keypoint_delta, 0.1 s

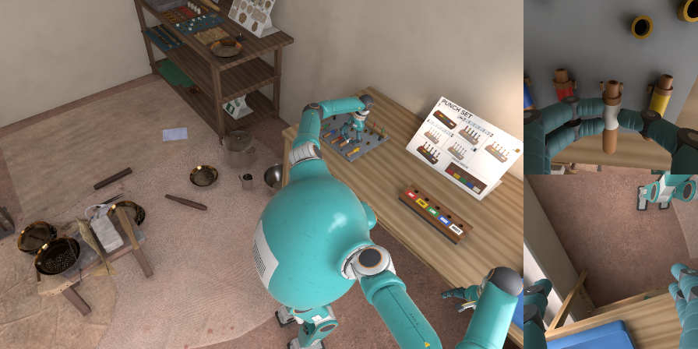R 597 1068 387, 0 100 0, -31 0 95, 126, tips 0 -75 146, 12 74 147, -12 74 147. L 444 1268 1349, -19 98 -9, 59 4 -81, 12, tips 0 15 130, 12 -14 130, -12 -14 131. Base. Camera 1306, 0 75 66, 100 0 0

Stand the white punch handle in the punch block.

R500500500 L502497496493499510507500491t500493497i500504498m500507497 B500500500
